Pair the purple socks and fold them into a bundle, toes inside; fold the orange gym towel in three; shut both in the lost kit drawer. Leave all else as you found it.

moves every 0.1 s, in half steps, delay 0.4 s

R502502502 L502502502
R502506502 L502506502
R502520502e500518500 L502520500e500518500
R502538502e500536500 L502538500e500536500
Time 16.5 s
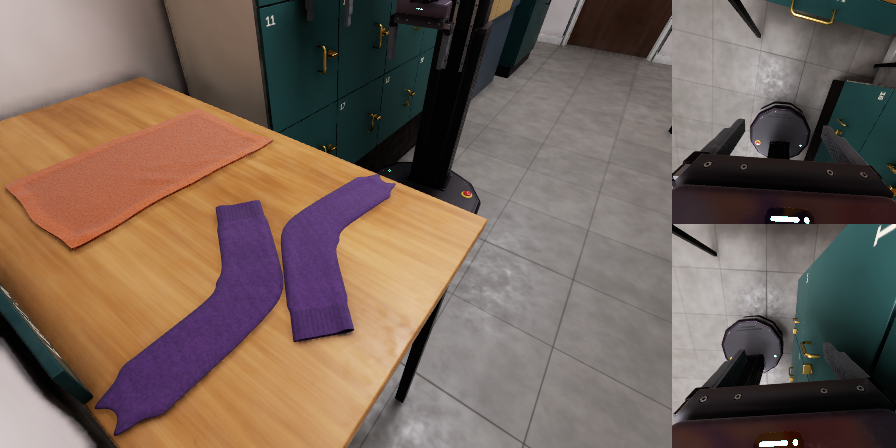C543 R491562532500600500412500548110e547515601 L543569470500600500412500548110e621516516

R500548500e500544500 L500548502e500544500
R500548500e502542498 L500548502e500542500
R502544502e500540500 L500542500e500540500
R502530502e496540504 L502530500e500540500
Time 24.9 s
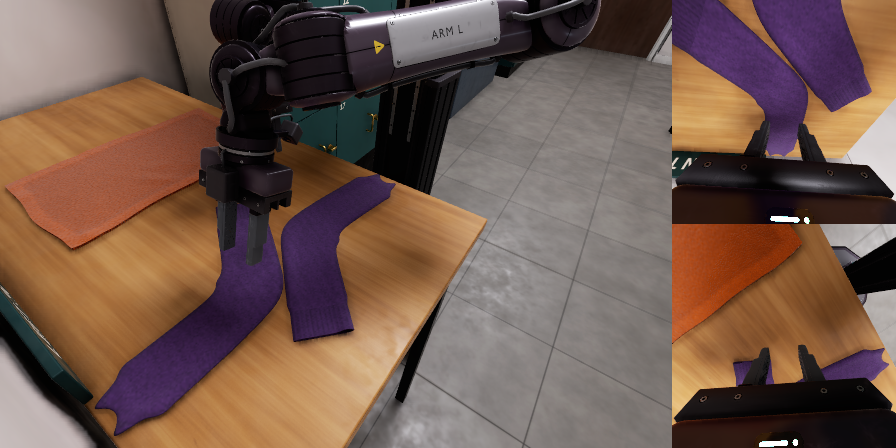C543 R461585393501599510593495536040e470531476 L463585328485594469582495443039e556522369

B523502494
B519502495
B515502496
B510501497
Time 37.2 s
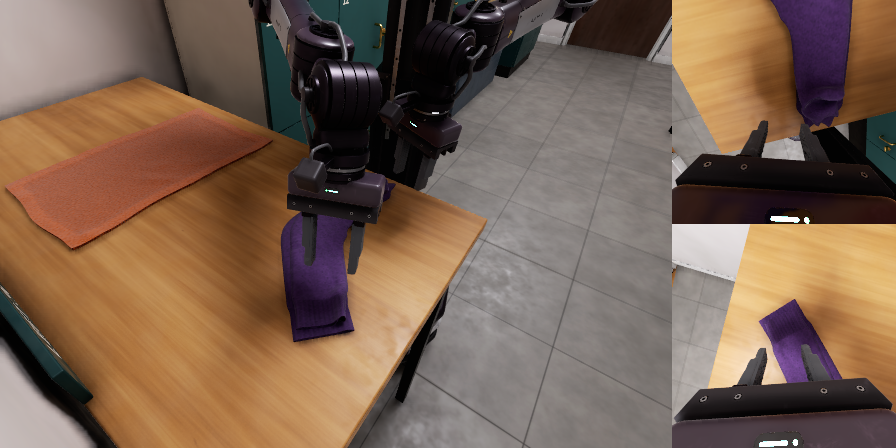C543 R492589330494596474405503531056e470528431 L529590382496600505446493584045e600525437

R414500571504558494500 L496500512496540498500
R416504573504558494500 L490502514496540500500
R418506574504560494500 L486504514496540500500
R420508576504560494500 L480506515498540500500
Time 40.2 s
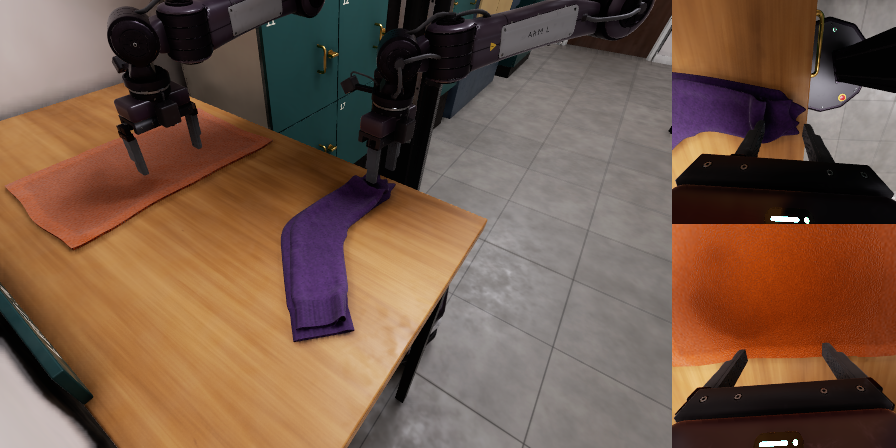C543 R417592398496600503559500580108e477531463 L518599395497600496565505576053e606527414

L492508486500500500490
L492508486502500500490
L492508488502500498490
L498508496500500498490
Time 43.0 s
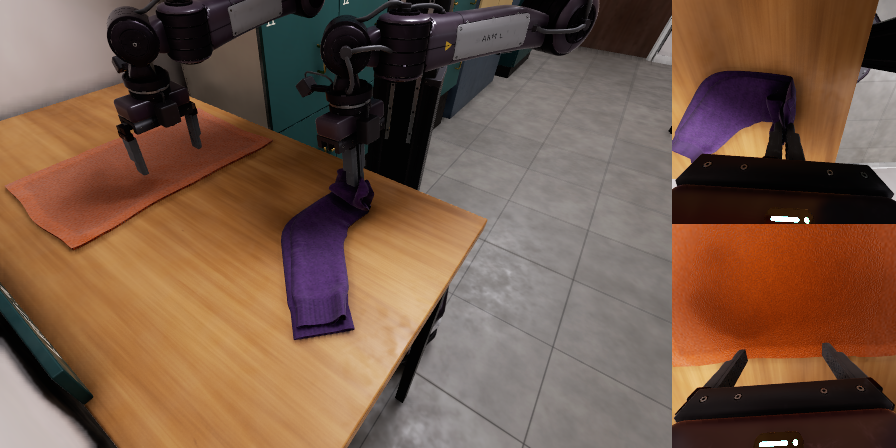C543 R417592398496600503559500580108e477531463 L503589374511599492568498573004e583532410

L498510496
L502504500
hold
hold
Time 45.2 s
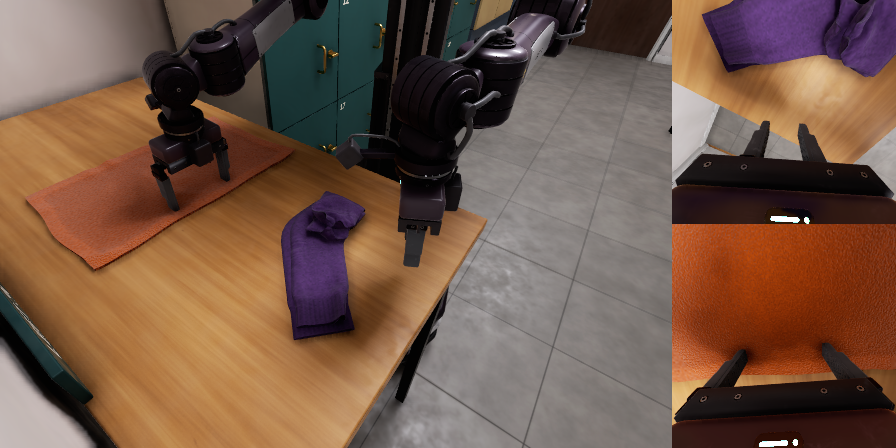C543 R433603385496600503560500580108e478532458 L526588334505600499513501599040e577531406

R553508466 L593502451500452506500
R553508468 L593500451500452506505
R553508466 L593502453500452506500
R549502471500500500497 L585502455500454506500
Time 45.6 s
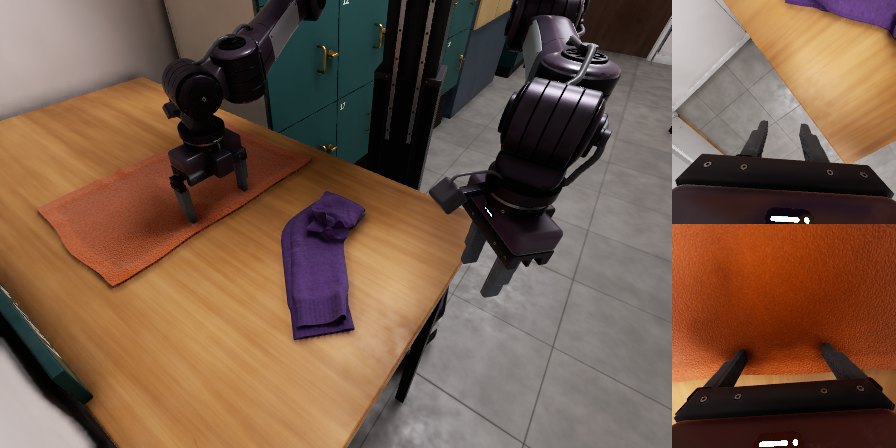C543 R443603377496600503560500580108e477532455 L546589323500600501476499597045e576532407

R536472489500496500500 L551502472500472504500
R522440513498492498490 L518500491500492500500
R525448549494480498477
R536478577494466498460
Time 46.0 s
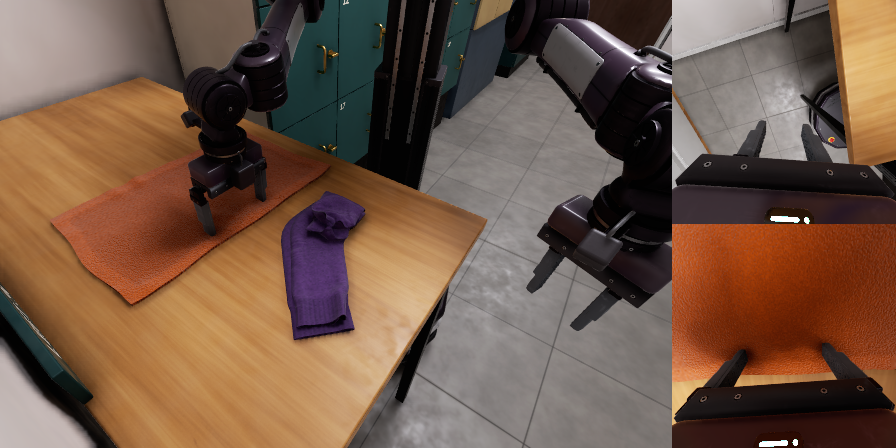C543 R453603369496600503560500580108e477532450 L567589312494600501443496582050e575531401

R543492587494460498500
R543496583494462498472
R540498577494466498500
R534498569496470498490
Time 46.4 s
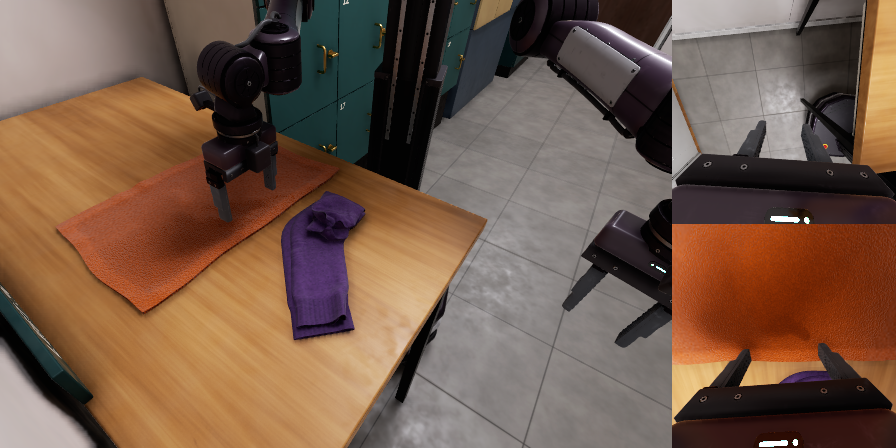C543 R460594371496600501554501584089e473532456 L573589308492600501433494574050e575530398

R526498551496476498500
R517500534498484498500
R509500518500492500500
R502502508
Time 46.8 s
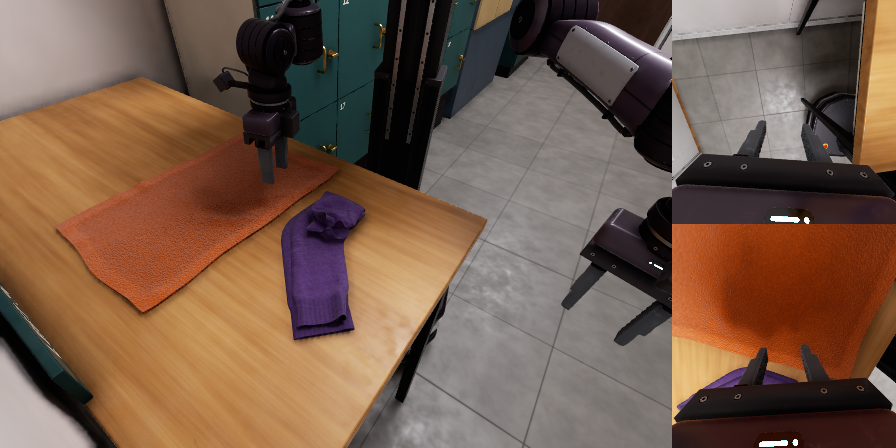C543 R469593389497600495528505596047e477528478 L573589308492600501433494574050e575530398

hold
hold
B500500499
L500502502 B500499492
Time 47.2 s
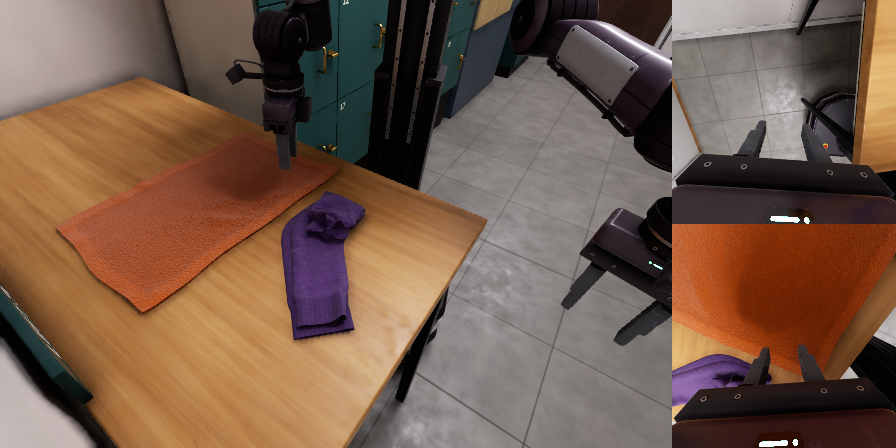C543 R473592397499600493515507599040e479524487 L573589308492600500433495574050e575530398

B499497479
B498495465
B498493452
B498492441
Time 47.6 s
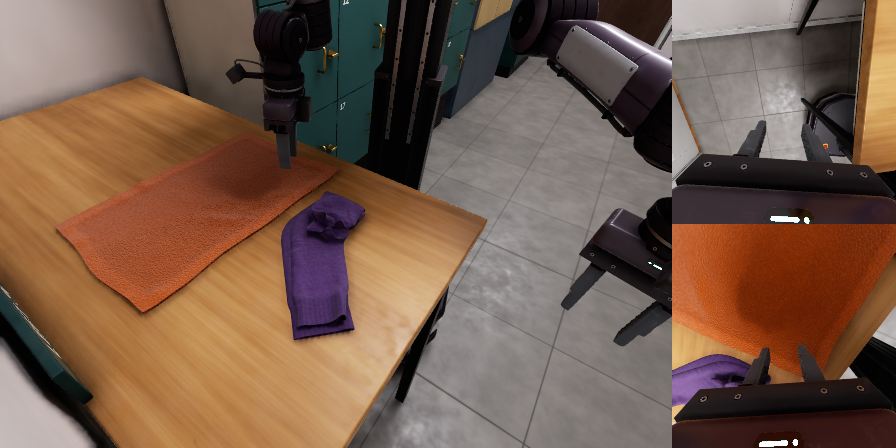C543 R473592398498600493515507599040e479524487 L573589308492600500433495574050e575530398

B497491434
B497490430
B497490429
B497491432
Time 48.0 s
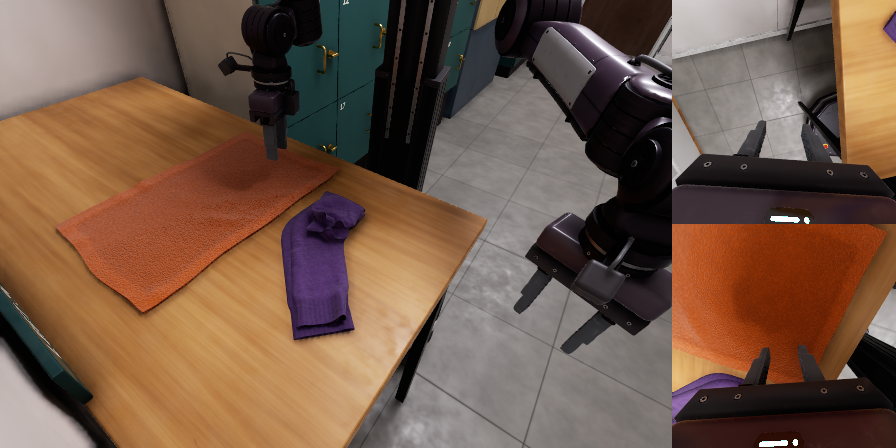C543 R465592407498600494527507596040e481524493 L554589306492600501443494582050e568530395

B496492437
B497493446
B498494457
B499496470
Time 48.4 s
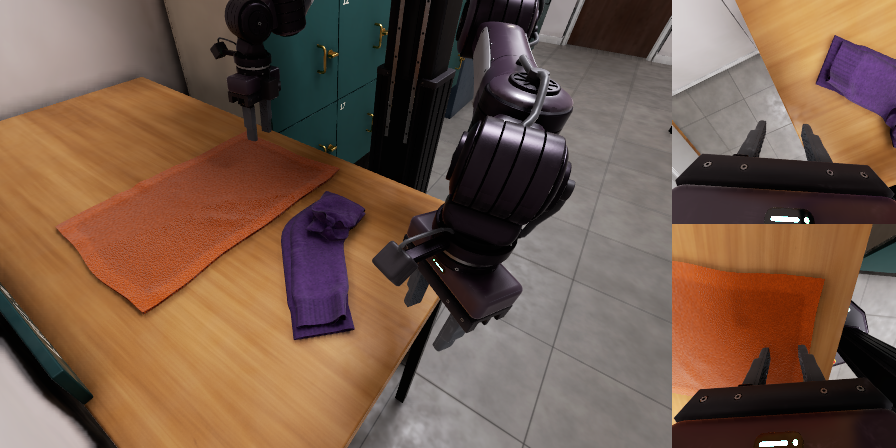C543 R454592425497600494547507588040e488524506 L519589308493600503461495592050e553530392

B500498485
hold
hold
hold
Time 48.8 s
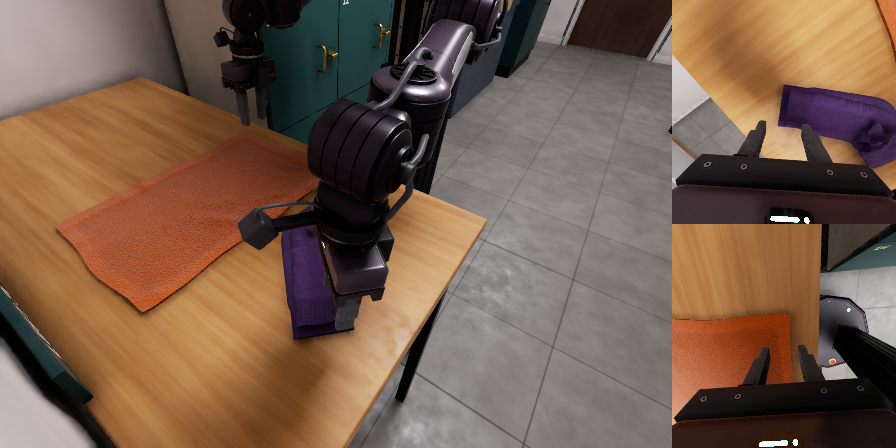C543 R449592440496600495560507580040e496524515 L495589314494600504476495597050e540530392

hold
L500508504
L498546508
L498584510500498500500
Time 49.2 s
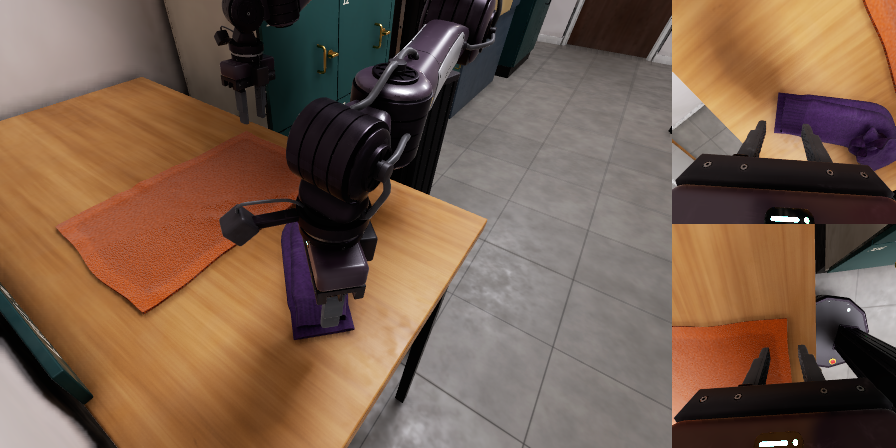C543 R449592441496600495561507579040e497524516 L493589314494600504477495597050e538530392

L498574508
L498540506498500500483
L498516510498500500500
L498506516500500500467
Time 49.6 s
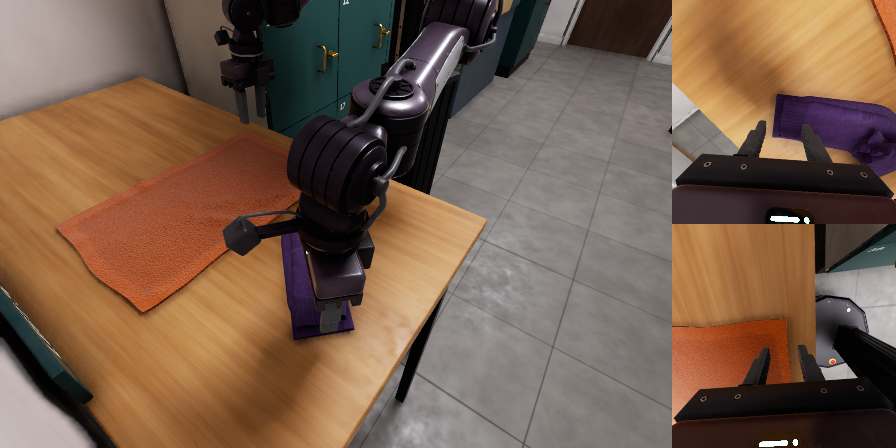C543 R449592441496600495561507579040e497524516 L492596316494600504477494597050e539530392

L497506520
L497506518500500500462
L497506518
L499506518
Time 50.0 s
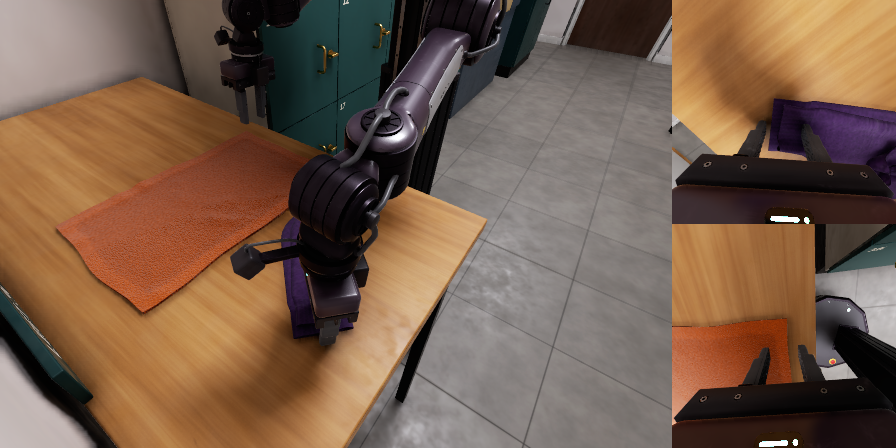C543 R449592441496600495561507579040e497524516 L492603317494600504476495597045e540530391

hold
L500508508
hold
hold
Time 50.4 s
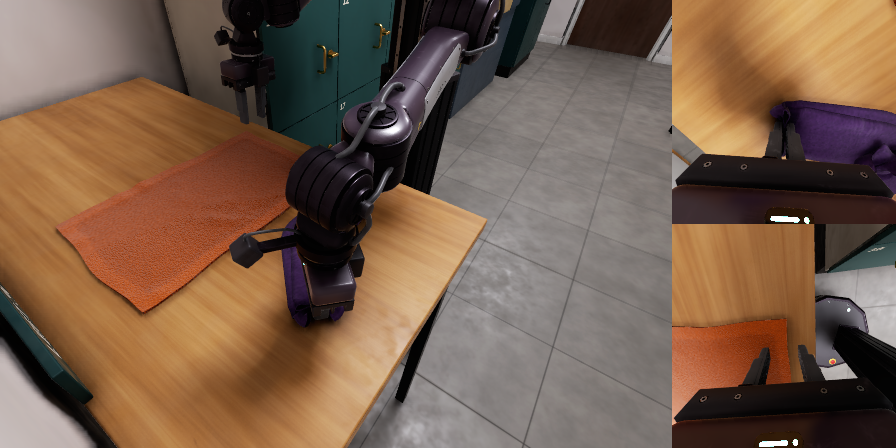C543 R449592441496600495561507579040e497524516 L491603320494600504477495597005e540531393

L499478522498508498500
L493448540496516494500
L490426554492524492500
L490418562492528494500
L488426576490530500500
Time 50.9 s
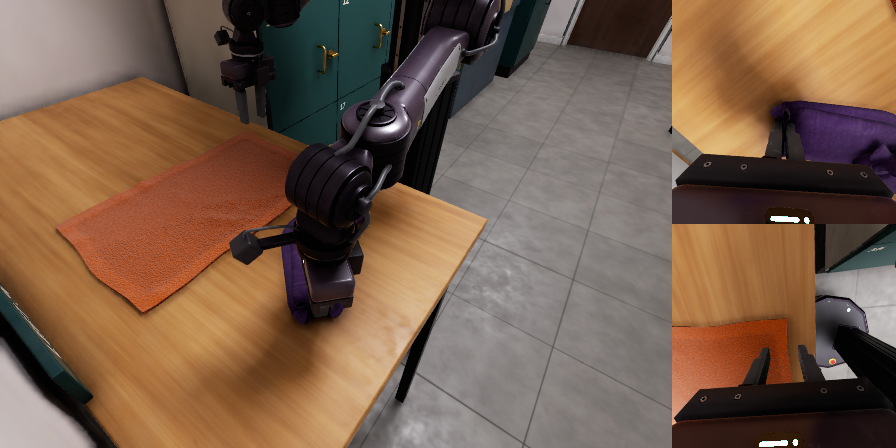C543 R449592441496600495561507579040e497524516 L491603321494600504477495597005e541531394

L487440586488532504500
L495464590490536504500
L507486590492538502500
L519514583496536500500
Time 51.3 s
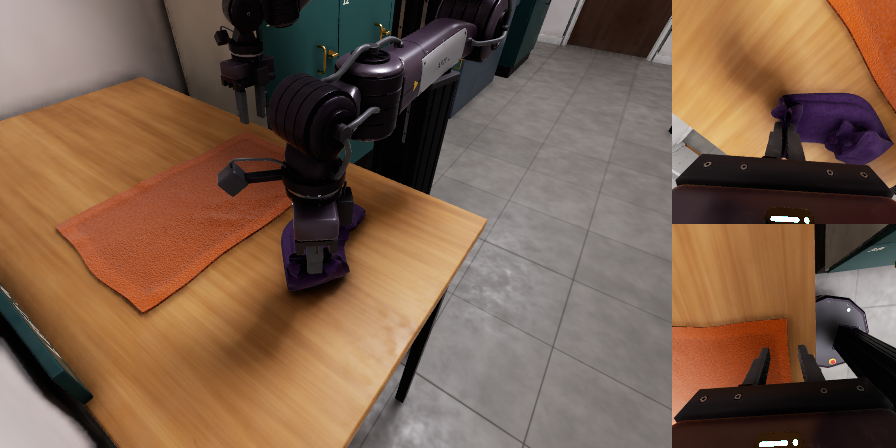C543 R449592441496600495561507579040e497524516 L489589332498600499492501600005e548532402

L526538577498534500500
L528556565498530500500
L528564551500524498525
L521552533500514498500
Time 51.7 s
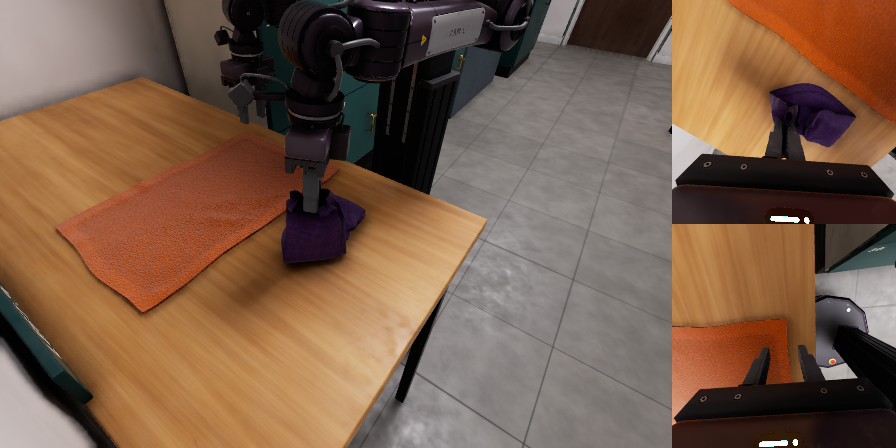C543 R449592441496600495561507579040e497524516 L488580351495600492518509598005e561531411

L511530518500506500500
L504514508
L502506504500502500500
hold
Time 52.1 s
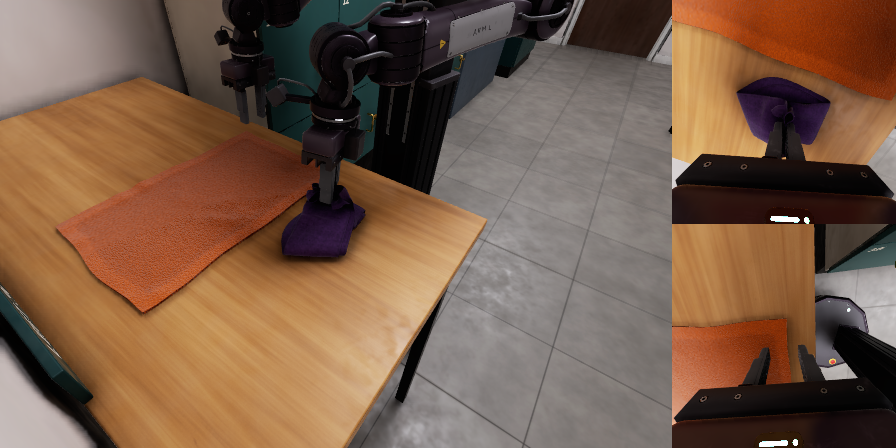C543 R449592441496600495561507579040e497524516 L494590365494599491540510591005e575527413

hold
hold
hold
L508500516
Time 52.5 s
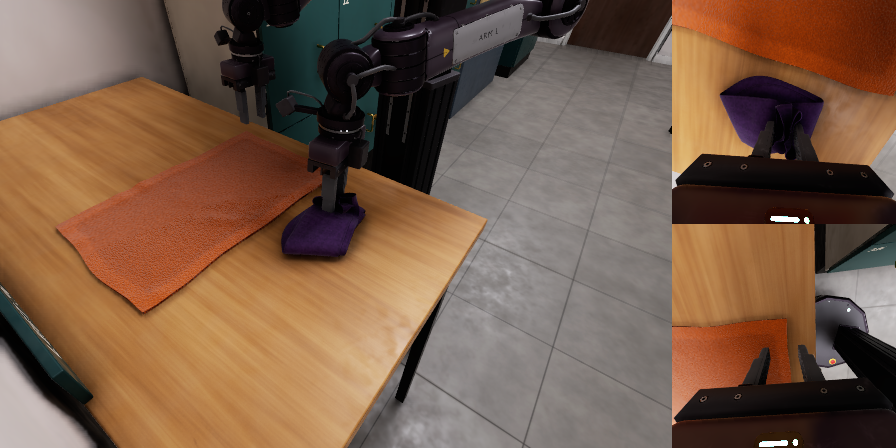C543 R449592441496600495561507579040e497524516 L495594368494599491543510590030e578526411

L517498534
L525488549
L526476561500500500503
L504478576502506502500
L477486589504514504506
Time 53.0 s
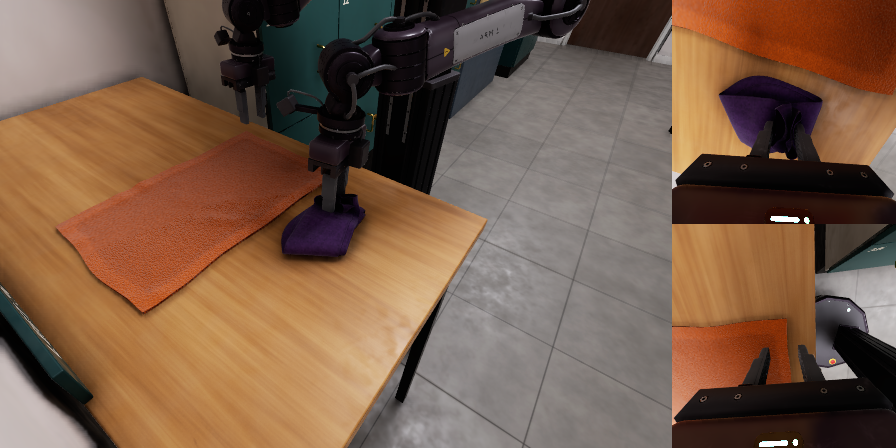C543 R449592441496600495561507579040e497524516 L496594369494599491543510590030e580526411

L461498593506518504500
R498502500 L457508593508518504503
L461512587506516504500
L466512579506516504500
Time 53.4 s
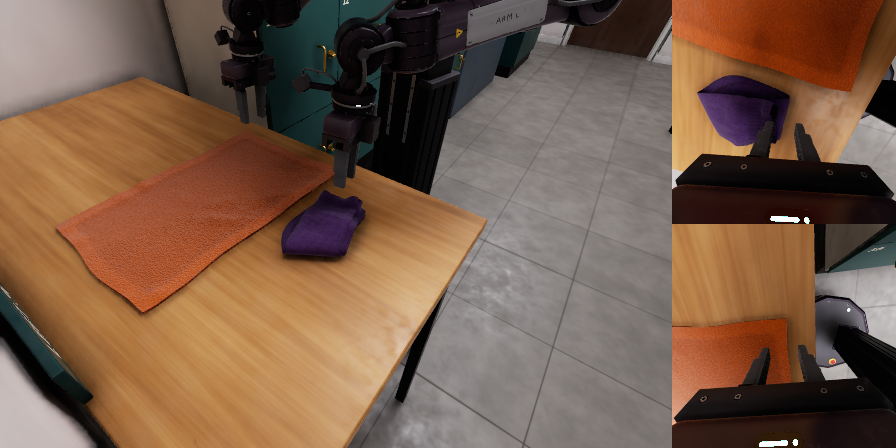C543 R449592441496600495561507579040e497524516 L500590382493599492544510589033e589521408

R500502500498498500500 L474510559504512504500
L481506541504508504500
R500502502500500500500 L491504520
hold
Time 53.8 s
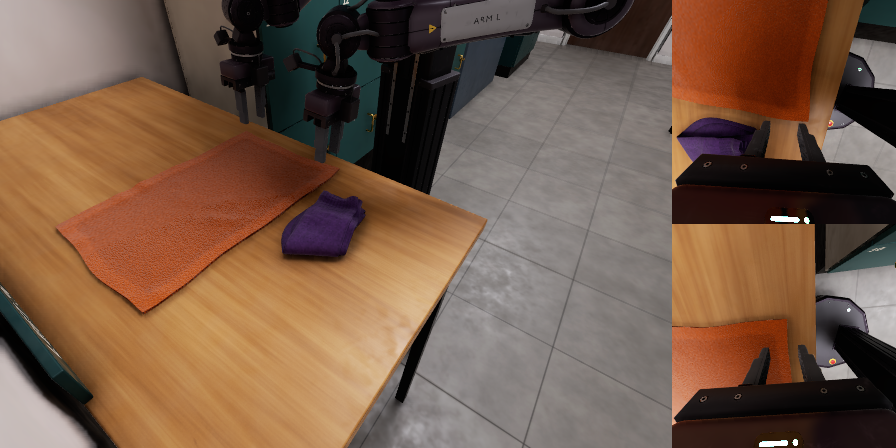C543 R448592441496600495561507579040e497524516 L491590402490599497555508583039e586523399

hold
hold
R502538494500502500500 L506538502500504500500
R500570488500506500500 L512570504500506500500
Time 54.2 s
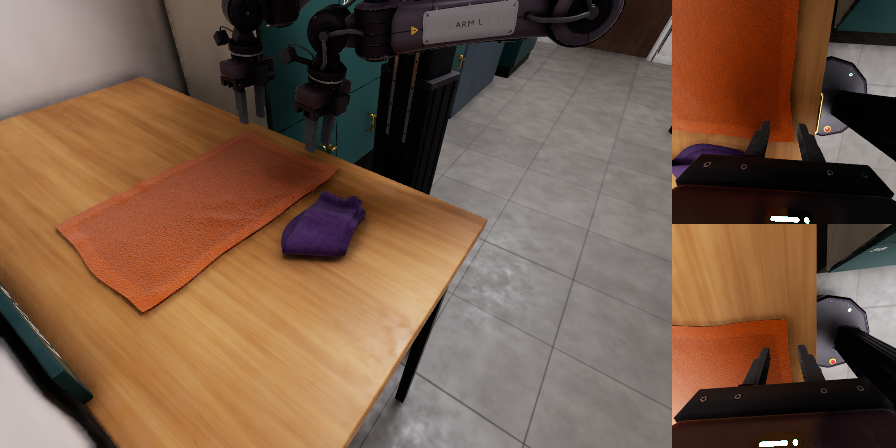C543 R448592441496600494560507579040e498524516 L487592412488599501560507579039e582525397

R502564488 L510564500
R500538494500500500487 L504538498500500500488
R496518496 L498518498
R492508494500500500473 L494508494500500500475
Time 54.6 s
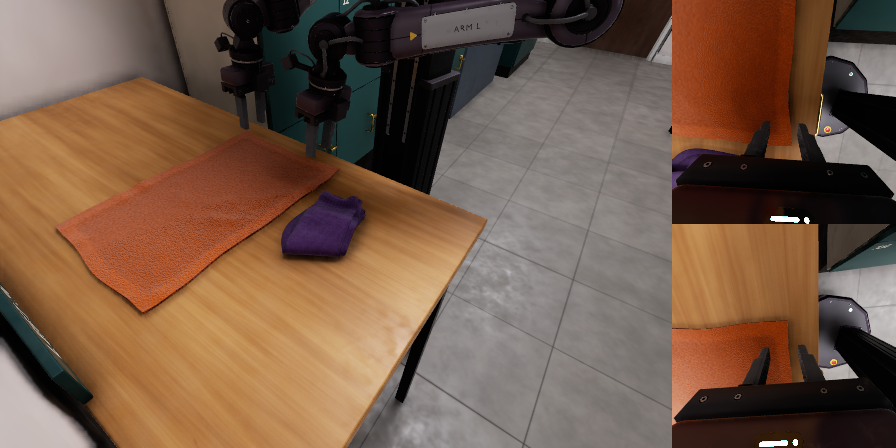C543 R448597440496600495561507579040e500524514 L488597412488599501562507578039e581525396

R488508490 L490508490
R492508490500500500490 L486508486500500502461
R494510494500500500493 L490508488
R492510492500500500494 L494508490
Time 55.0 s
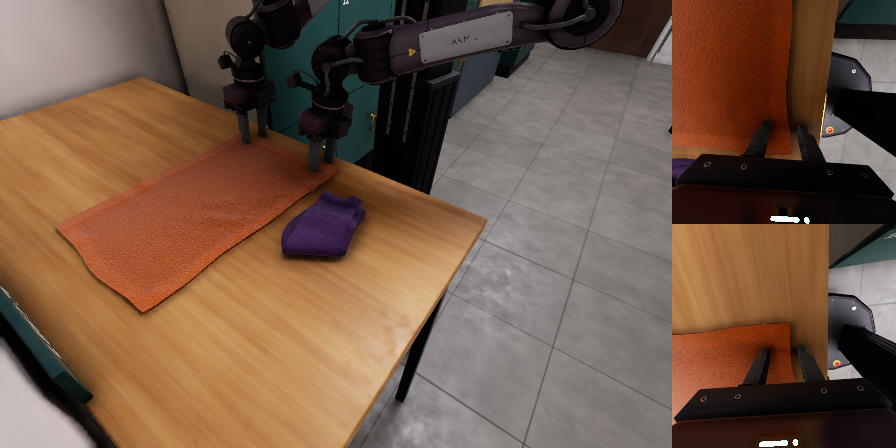C543 R448604439496600495562507578032e504525507 L488603412488599501563507578039e580525395

R494508494502500500494
R496508498502500500493
hold
R500510504500500500495
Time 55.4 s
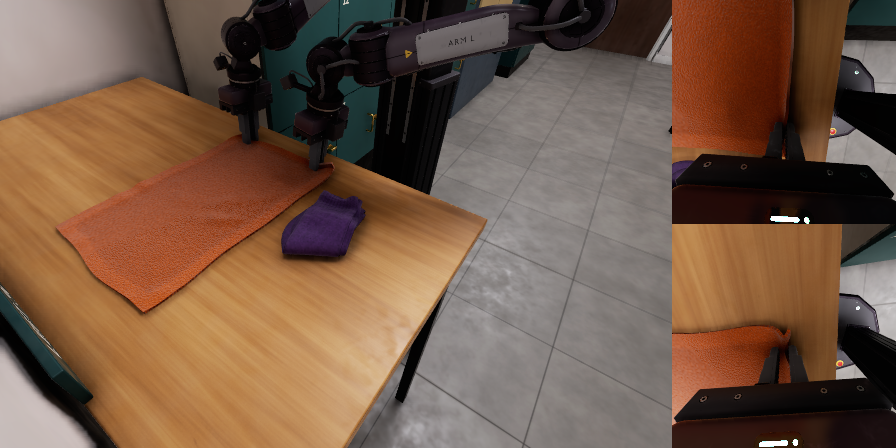C543 R446604436495600494562508578015e502526505 L486603409487599501563507578003e579526396

hold
hold
hold
hold
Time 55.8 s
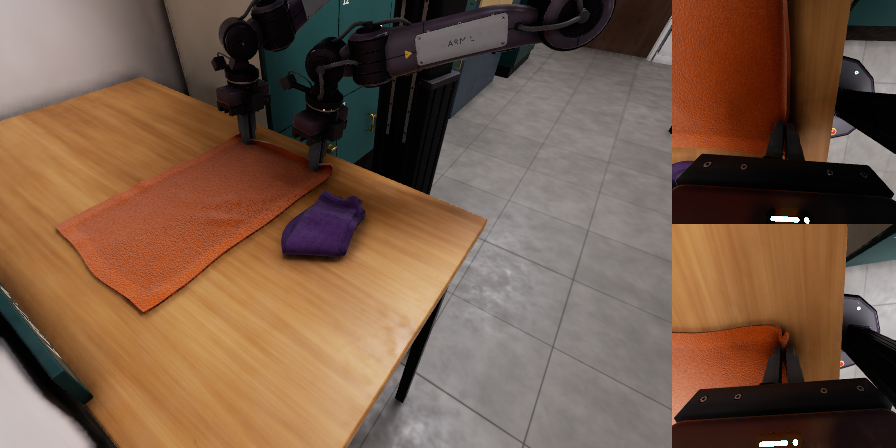C543 R445603435495600494562508578006e501526505 L485603409487599501563507578003e579526397

hold
hold
R513488520504500494500 L508486510506498500500
R525462535504500488500 L517462524514498504500
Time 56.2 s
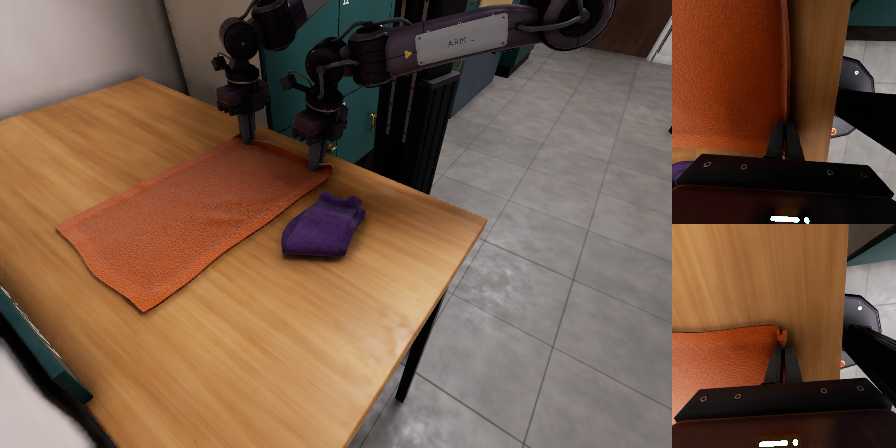C543 R445603435495600493562508578004e502526504 L485603409487599501563507578003e579526396

R537436547504498484500 L527436539518498505500e545478589
R546420555505498482500 L533420549520498505500e545466611
R548416559506498484500 L538416553518498503500e541460597
R546416559506498486500 L540416553514498500500
R546418559506498490500 L544418555510500498500
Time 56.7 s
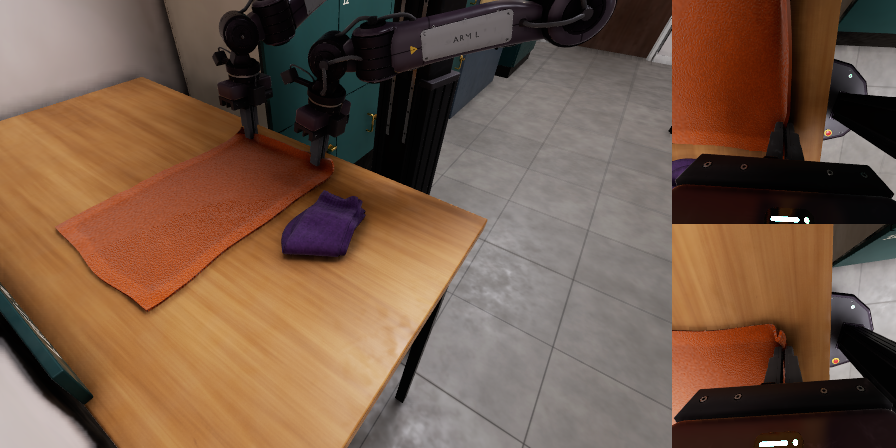C543 R448600439499600495562505578003e503525508 L487599411486599507562504578003e582525402

R540424551506500494500e478458575 L537426549506500498500
R504460500502500498500e474496517 L500464500
R460502445498500502500e467542453 L458504445496500500500
R438528422496500506500e458558427 L440530422492500498500
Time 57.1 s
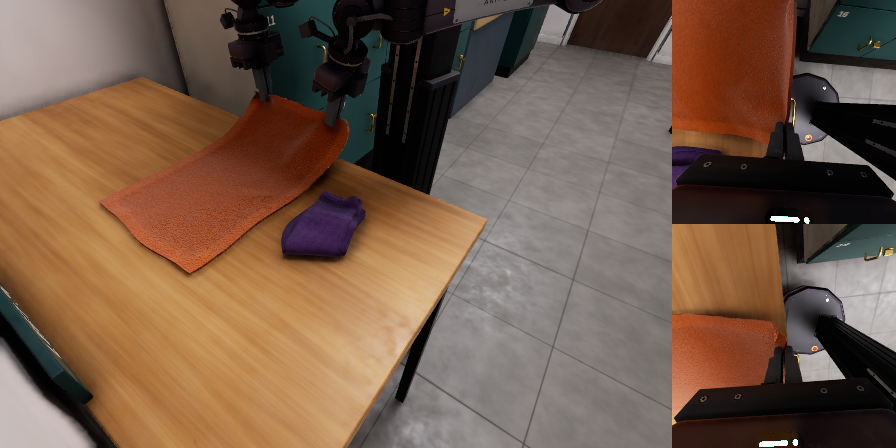C543 R458581451511599498561495579003e501519523 L495581422483597519561495579002e592517422

R436538420498500510500e456548429 L438538418488500494500
R442546426500500514500e452538435 L446546422486500492500
R446552432502500514500e456530437 L454554425484500490500
R452560439500500510500e474524435 L458562435486500490500
